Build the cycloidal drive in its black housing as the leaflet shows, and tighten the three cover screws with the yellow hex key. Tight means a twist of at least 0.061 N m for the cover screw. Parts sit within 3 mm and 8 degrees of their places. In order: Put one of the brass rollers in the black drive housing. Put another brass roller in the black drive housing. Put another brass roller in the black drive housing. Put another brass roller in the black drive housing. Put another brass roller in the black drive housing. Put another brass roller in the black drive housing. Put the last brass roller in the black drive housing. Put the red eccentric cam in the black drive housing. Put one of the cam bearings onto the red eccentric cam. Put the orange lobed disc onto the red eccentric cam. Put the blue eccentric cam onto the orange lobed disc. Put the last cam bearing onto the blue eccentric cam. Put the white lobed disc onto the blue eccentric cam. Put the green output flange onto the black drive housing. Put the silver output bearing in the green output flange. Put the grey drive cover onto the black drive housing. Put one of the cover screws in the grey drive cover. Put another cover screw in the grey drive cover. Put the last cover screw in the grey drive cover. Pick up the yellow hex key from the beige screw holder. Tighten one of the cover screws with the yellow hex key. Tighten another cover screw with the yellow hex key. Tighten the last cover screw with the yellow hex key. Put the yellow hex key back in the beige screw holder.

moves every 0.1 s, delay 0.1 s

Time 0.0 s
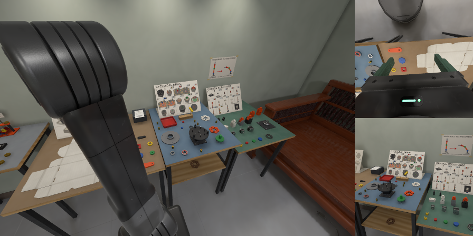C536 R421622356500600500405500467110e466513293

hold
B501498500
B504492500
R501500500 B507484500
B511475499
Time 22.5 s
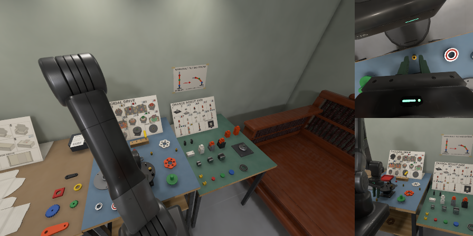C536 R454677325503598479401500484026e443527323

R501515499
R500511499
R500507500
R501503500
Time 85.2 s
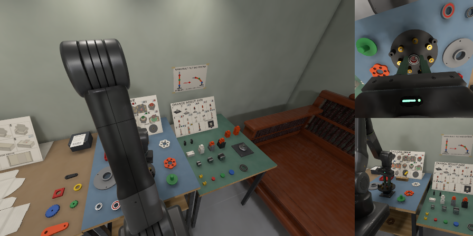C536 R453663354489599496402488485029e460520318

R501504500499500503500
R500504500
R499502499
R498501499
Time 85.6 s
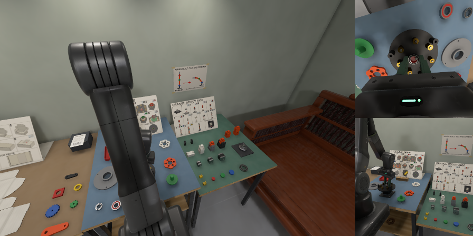C536 R453665355485599495402484485029e461521321

R498501499
R498502499500500499500
R499502499501500498500
R500501499502500495500
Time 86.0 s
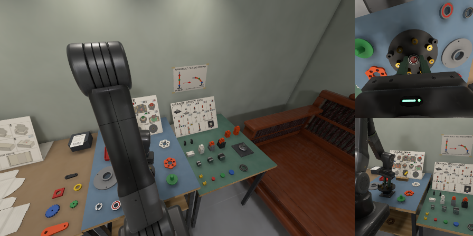C536 R452665354486599495402485485029e460521321

R500502499503500492500
R500503499503500491500
R500504500503500492500
R501503500
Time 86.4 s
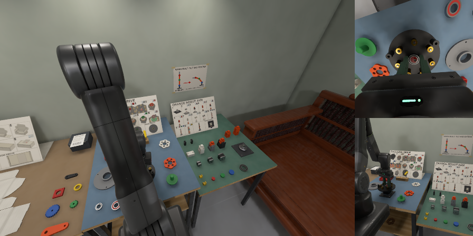C536 R452666354497600498401497485029e456522320

R500500500500500500500
hold
hold
hold
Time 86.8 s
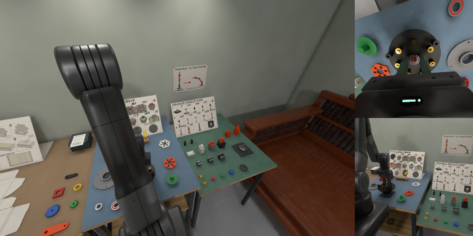C536 R452667355499600499401499485029e455522320

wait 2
R500500499500500500510
R500500499501500500509
hold
R501500499500500501500
hold
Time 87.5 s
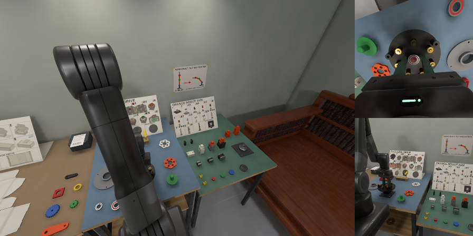C536 R452667354499600500401499485038e455522320

R500499500
hold
hold
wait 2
R501493499
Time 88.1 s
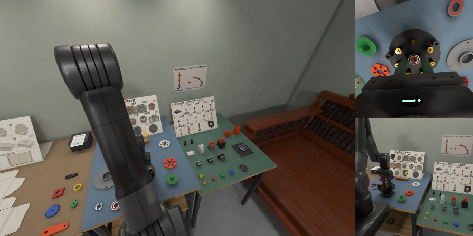C536 R452667354498600499401498485038e455522320

R502485500
R505477503500501500500
R507473505500503500500
R506482503
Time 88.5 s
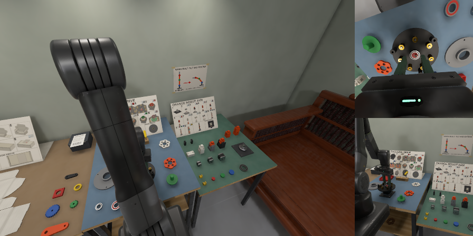C536 R453659355498600499401498486038e459519315

R503494501
hold
hold
R515498512500506500540
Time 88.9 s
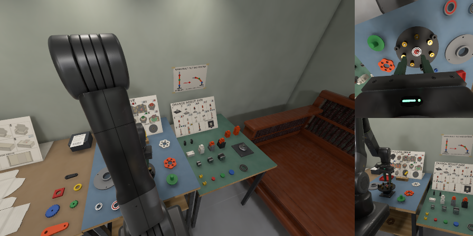C536 R454656356498600499401498487038e462517311

R530497524500511500540
R538499530500514499540
R539503531500514499540
R538511530501514499540
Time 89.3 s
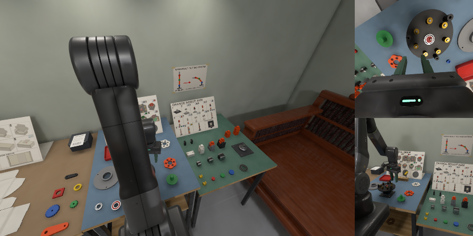C536 R467656366498600499400498504048e466518316

R536520528501514499539
R533527526501513499500
R530531524500511499500
R524532519500509499500
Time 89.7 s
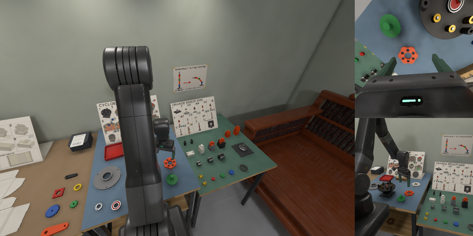C536 R482665378499600500403499523098e471524331

R518531513501507499500
R510524507
R504515503501501500500
R500507500
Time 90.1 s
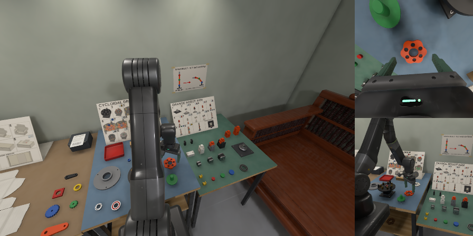C536 R488677383499600500405499531098e475534345

hold
hold
R500499499
R500500499
R500504499
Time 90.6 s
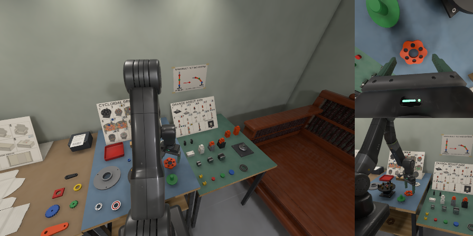C536 R488678383499600501405499531098e475535347

R500509499499500499500
R500511499
R500511499
R500509499
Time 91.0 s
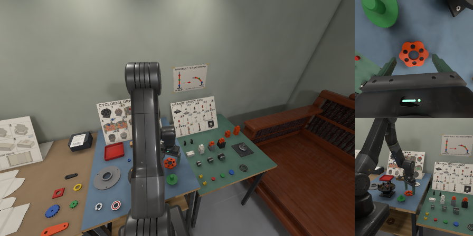C536 R488682383500600500405500531098e474537350

R500506499
hold
hold
hold
R500500499
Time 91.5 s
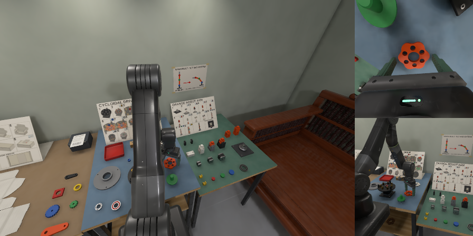C536 R488684383500600500405500531098e474540352

hold
R500500498
hold
hold
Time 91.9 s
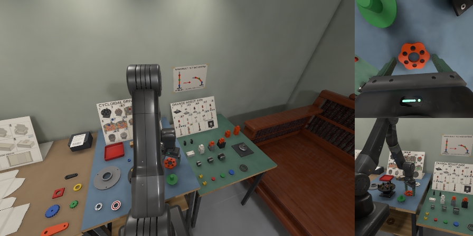C536 R488685383500600500405500531098e474540353

hold
R499499499500501500460
R499499499500501500460
R500499499500500500460
hold
